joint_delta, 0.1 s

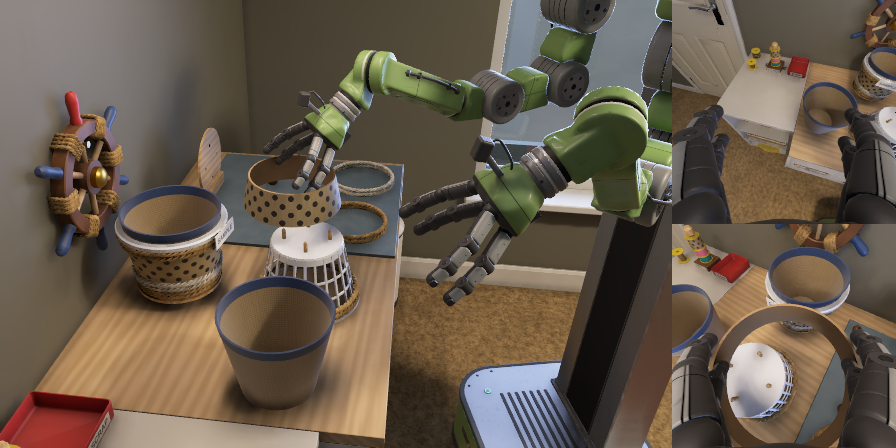R joints -18 4 69 41 22 -79 113, 710 6 1058, 69 22 -69, 31 -95 1, 126, tips 18 -79 144, 18 79 144, -18 76 145, -18 -75 146. L joints 44 -10 85 58 69 -110 95, 560 471 1176, 79 0 -62, 0 -100 0, 126, tips 18 74 147, 18 -74 147, -18 -74 147, -18 74 147. Torso joints 738. Base. Camera 763 1099 1613, -11 -84 -53, -99 13 2

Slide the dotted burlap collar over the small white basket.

R442505491492452512553500t500501500i500500500m500515492r500482491 B500500500
